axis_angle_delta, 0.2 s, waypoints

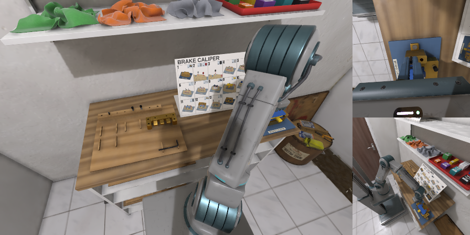R 350 -401 97, 0 1 -100, 100 0 0, 6. Base. Head -15 49. Camera -1 129 611, 64 -17 -75, -26 -96 0

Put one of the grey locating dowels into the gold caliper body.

position: -0.4 -1.2 0.0; rotation: -0.88 0.03 -0.47 0.2; gripper: 0.0
base: 0.0 0.0 0.0
head: 0.1 0.0
